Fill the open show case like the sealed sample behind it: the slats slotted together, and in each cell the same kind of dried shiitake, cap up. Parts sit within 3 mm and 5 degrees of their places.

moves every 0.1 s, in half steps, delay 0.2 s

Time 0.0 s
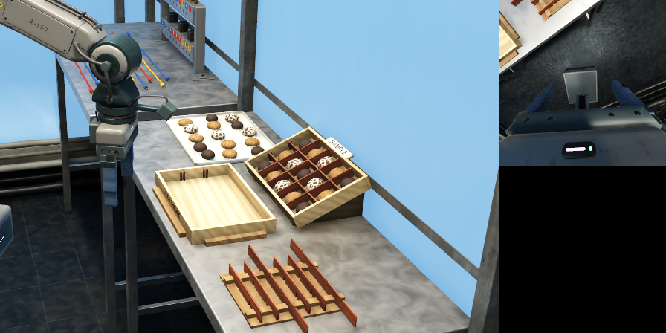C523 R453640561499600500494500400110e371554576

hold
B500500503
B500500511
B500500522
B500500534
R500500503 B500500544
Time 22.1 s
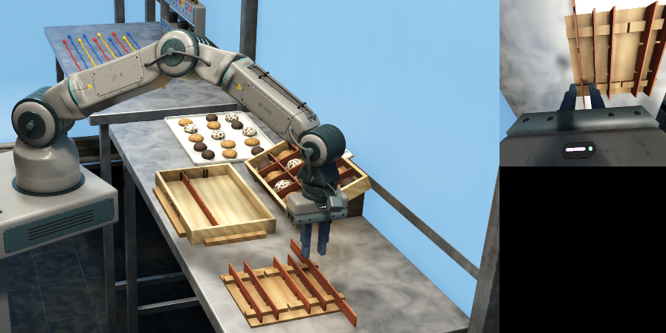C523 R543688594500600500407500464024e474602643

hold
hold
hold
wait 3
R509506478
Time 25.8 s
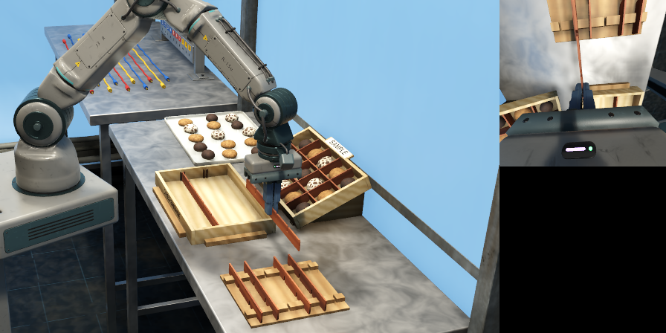C523 R520681626501600500407501464002e456576663

R441496587
R444496584
R453496571
R466496550
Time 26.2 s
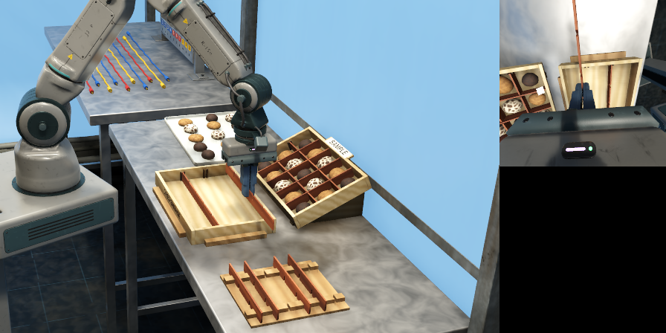C523 R507680644501600500407500464002e445567671

R483498525
R495500509
hold
hold
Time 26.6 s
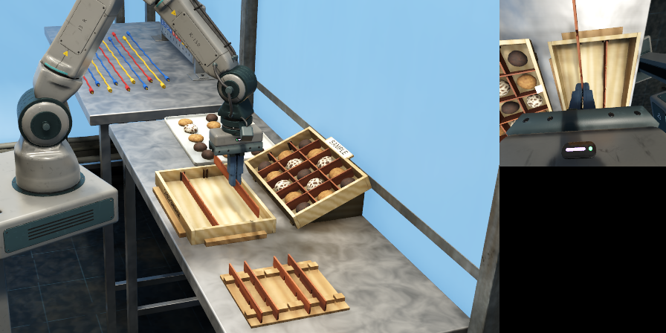C523 R501679653500600500407500464002e437563675

hold
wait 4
R491508522
R483516546
R474524565
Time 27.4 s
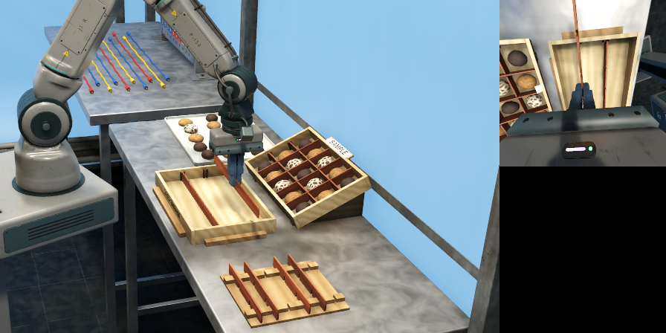C523 R501679653500600500407500464002e437563675

R474526568
R479528554
R486528536
R494524519
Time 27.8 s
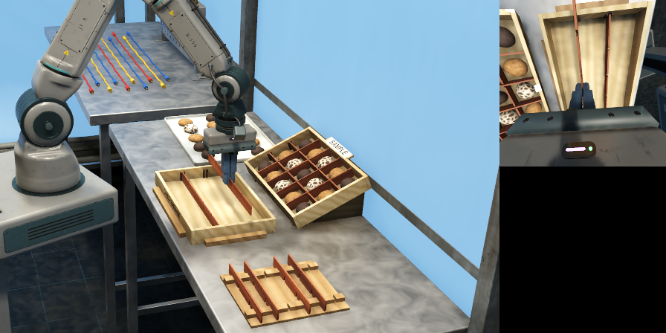C523 R496683665500600500407500464002e435563679

R497518506
R500512500
R501510499
R500508500
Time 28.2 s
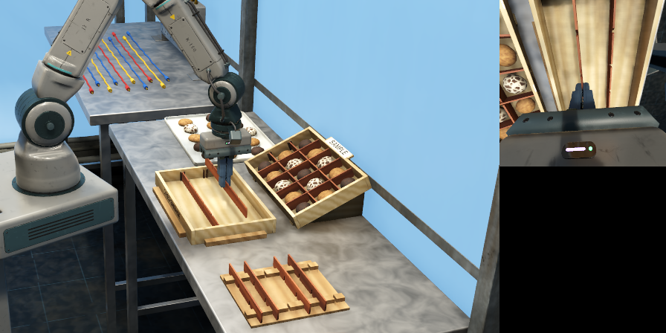C523 R494688670500600500407500464002e437564682

R500508500
R500506500
hold
hold
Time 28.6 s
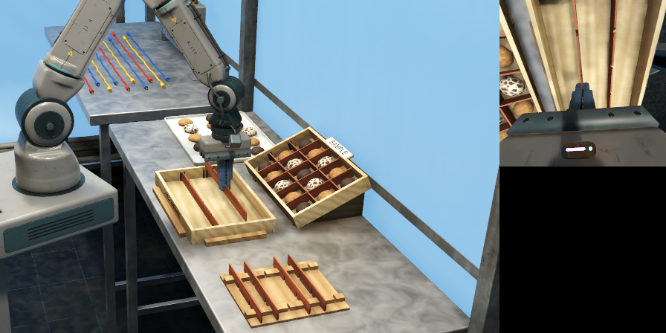C523 R494690670500600500407500464002e438565682

hold
R500502500
R500506500
R500510500
R500510500
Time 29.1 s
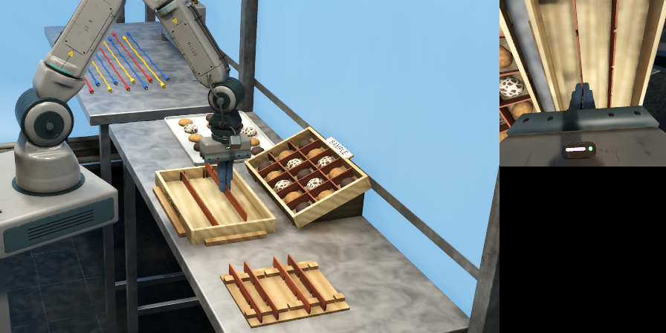C523 R495691670500600500407500464002e439565682

R500510500
R500510500
R500512500
R500512500
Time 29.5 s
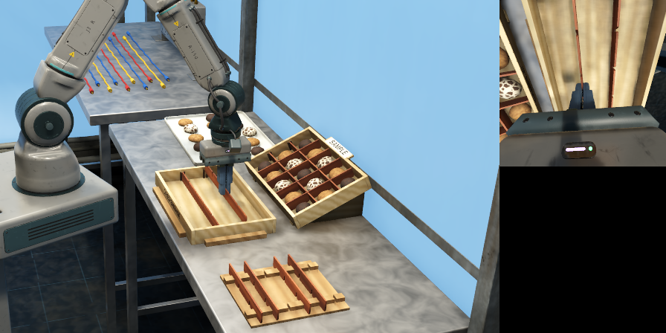C523 R495693670500600500407500464002e440566682

R500510500
R500510500
R500510500
R500510500
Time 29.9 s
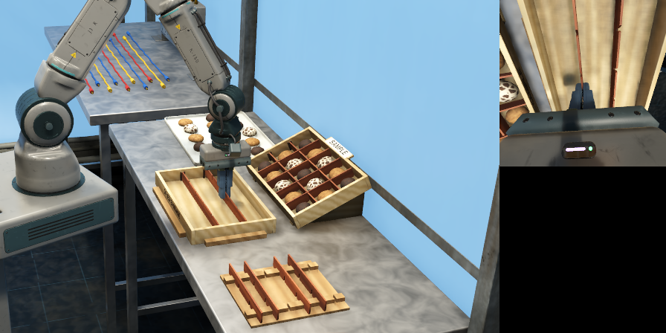C523 R495696670500600500407500464002e442567682

R500510500
R500510500
R500500500
hold
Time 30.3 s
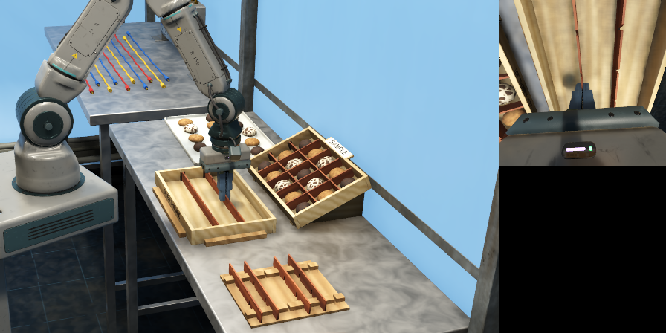C523 R495697670500600500407500464002e443568682

hold
hold
hold
hold
R500500500500500500514
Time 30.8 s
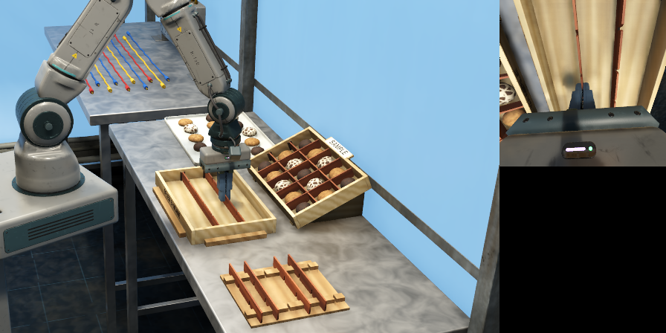C523 R495697670500600500407500464002e443568682

hold
hold
hold
hold
hold
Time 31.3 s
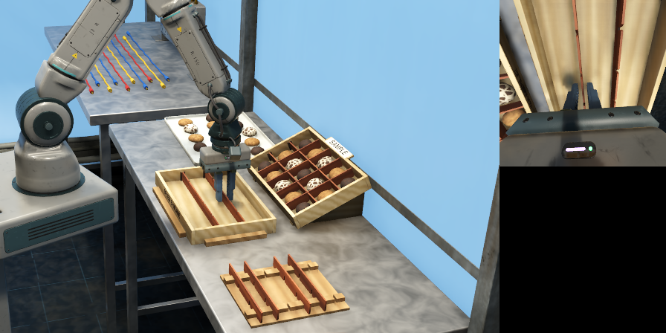C523 R495697670500600500407500464016e443568682

hold
hold
R500486500
R500468500
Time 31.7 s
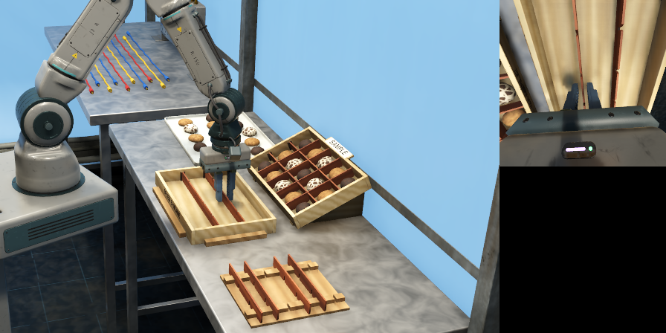C523 R495697670500600500407500464016e443568682

R499452499
R500446494
R504450469
R508460437
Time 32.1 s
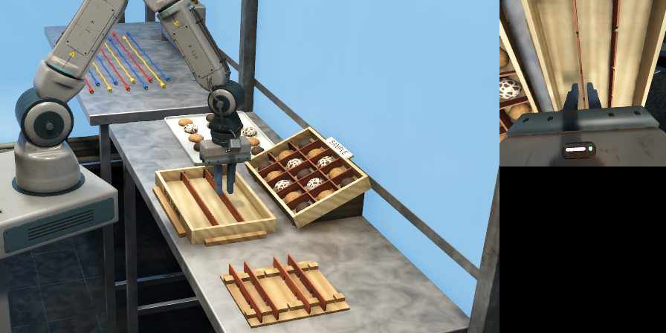C523 R494691670500600500407500464016e439565682

R510478410
R513496399500500500508
R514506394
R514508394
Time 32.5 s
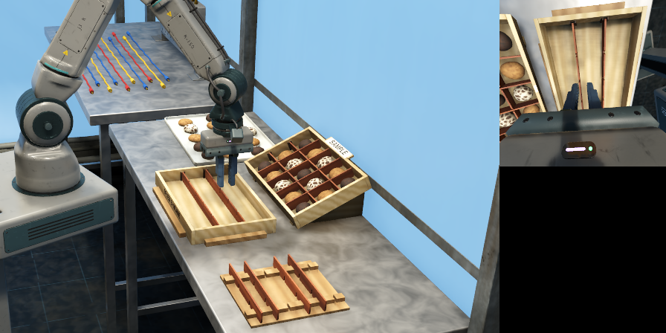C523 R496683658500600500407500464016e436563677

R514506394
R514506394
R512506393
R512506393
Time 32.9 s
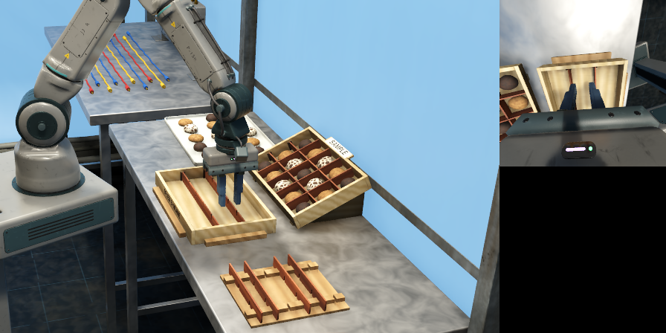C523 R499684636500600500407500464024e442566668

R512506396
R512506396
R512506396
R512506396
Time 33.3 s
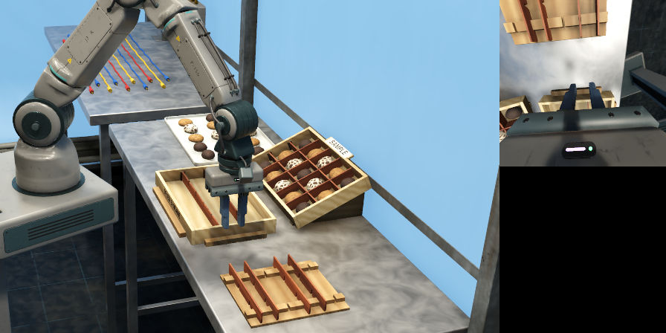C523 R502686614500600500407500464024e450571658

R512504396
R513504399
R509504417
R507504442
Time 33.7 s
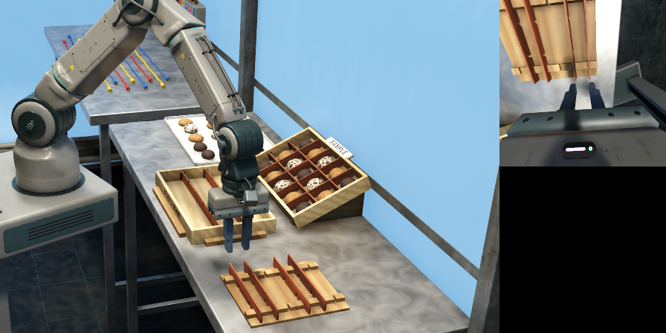C523 R505687592500600501407500464024e456578646

R503502470499500501500
R501500490
hold
hold
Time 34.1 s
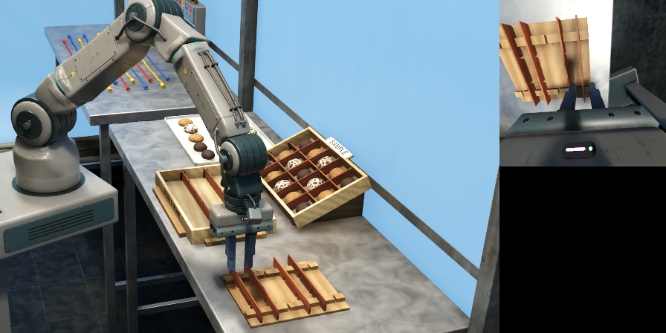C523 R506688579500600500407500464024e459584638

R500500500
hold
hold
hold
hold
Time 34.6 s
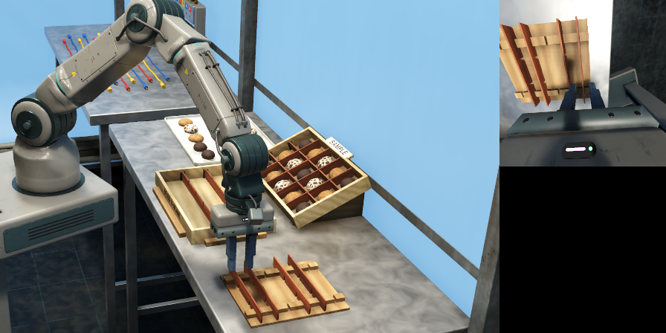C523 R506688579500600500407500464024e459584638

R507508480
R515520462
R515538462
R510546480
R505538494
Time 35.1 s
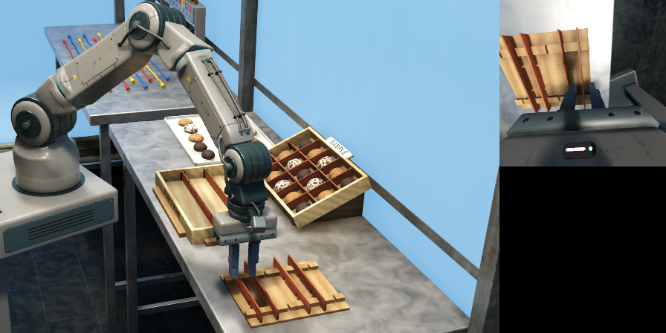C523 R508690574499600500407500464024e461587635

R501522499
R499508499
R499502499
hold
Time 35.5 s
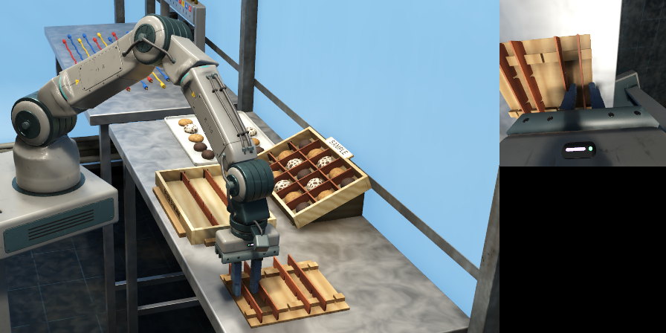C523 R509697572500600500407500464024e463592632

R500500500500500500476
hold
hold
hold
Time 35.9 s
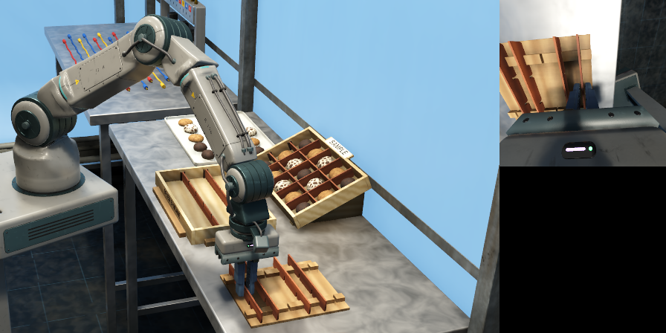C523 R509697572500600500407500464002e464592632

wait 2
R500484500
R500468500
R500450500
R497444506
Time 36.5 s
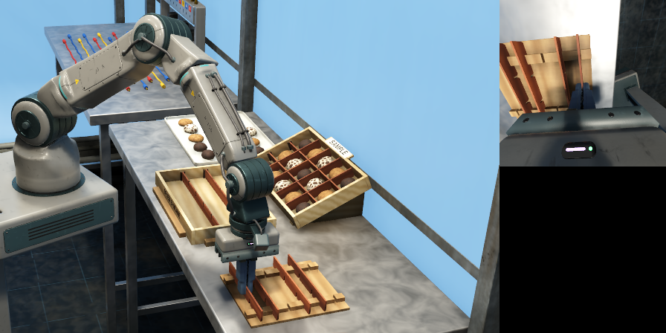C523 R509695572500600500407500464002e463592632

R493446529500498500500
R489458552500494500500
R489476549500482500500
R492492536500470500500
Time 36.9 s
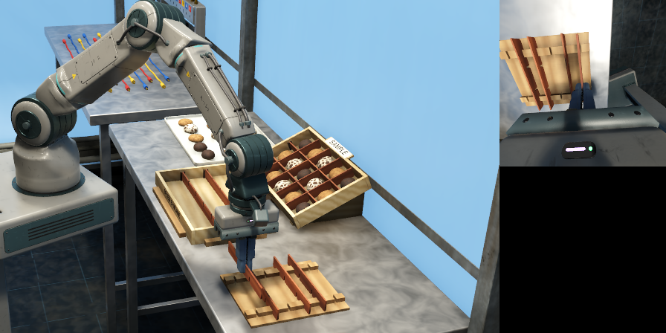C523 R508685576500600500407500463002e460586635

R491502537500464500500
R489504549500464500500
R486504557500464500500
R486504557501464501500
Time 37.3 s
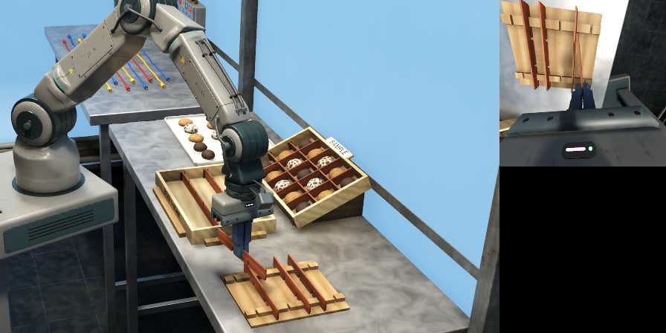C523 R506683585500600500417500444002e455580640

R488504556501462501500
R488504556500462500500
R486504557500464500500
R486502557500464500500
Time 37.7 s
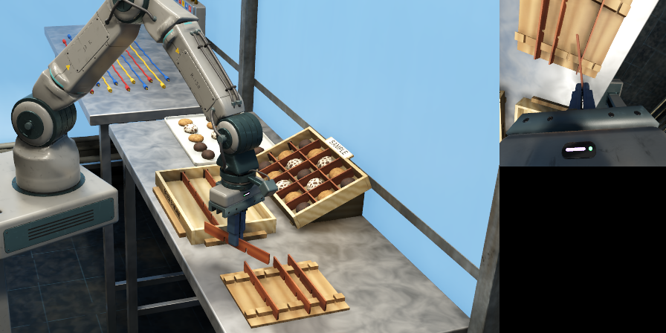C523 R503684597500600500435500424002e451574645

R485502556500464500500
R488504556500464500500
R488504556500462500500
R488504559500462500500
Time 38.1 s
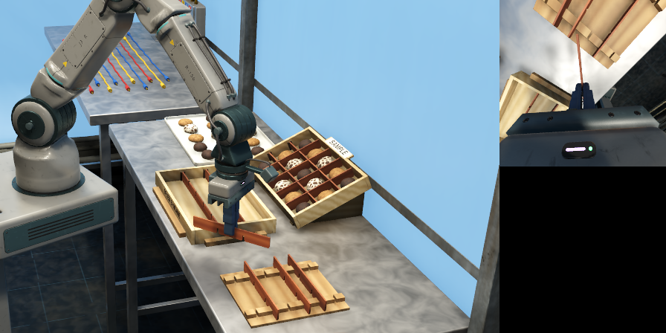C523 R500685609500600500458500409002e446570649

R486502557500464500500
R486504557501464501500
R488504556500464503500
R488504556500464500500
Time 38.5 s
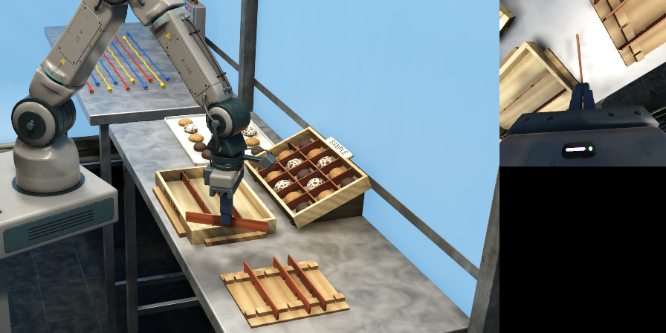C523 R497685621501600500484500401002e442566653

R486502557500464500500
R486502557500462500500
R488504556500462500500
R486504555500464500500
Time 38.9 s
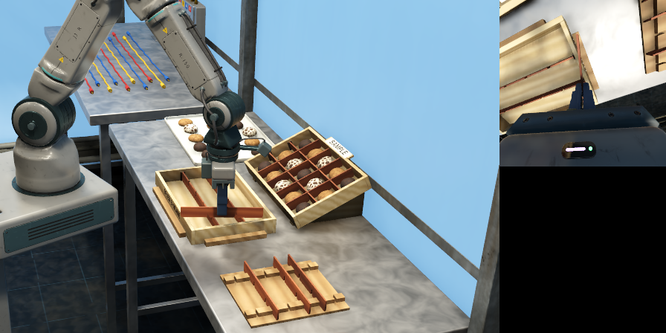C523 R494686633500600500511500401002e439564656

R488502546500472500500
R493502532500480500500
R497502516500488500500
hold
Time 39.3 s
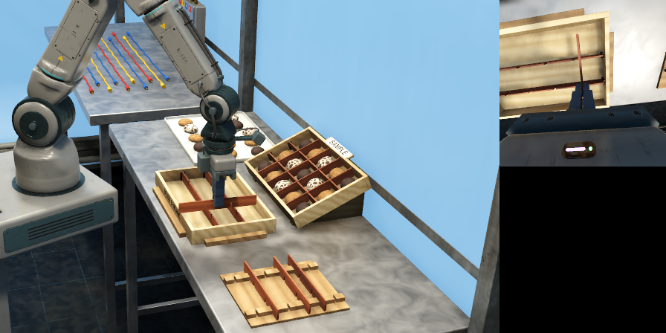C523 R492687643500600500533500406002e436562659

hold
R500500500
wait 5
R515502508
R526506513
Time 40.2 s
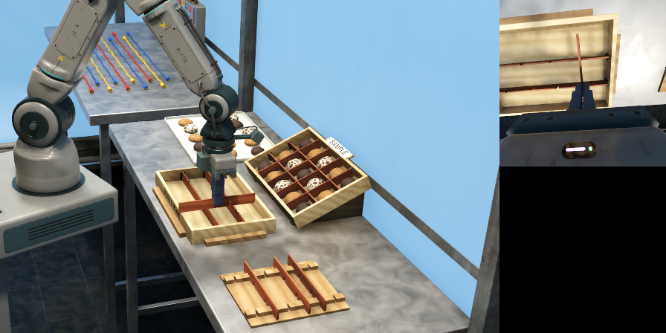C523 R492687644500600500537500407002e435562659

R525508511
R512510505
R501508501
R500508500
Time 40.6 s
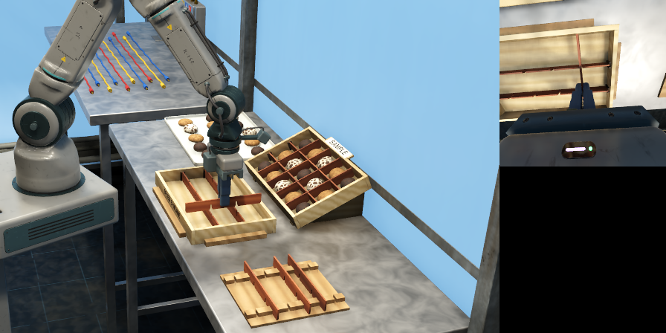C523 R496688646500600500537500407002e438564660

R500508500
R500508500
R500506500
hold
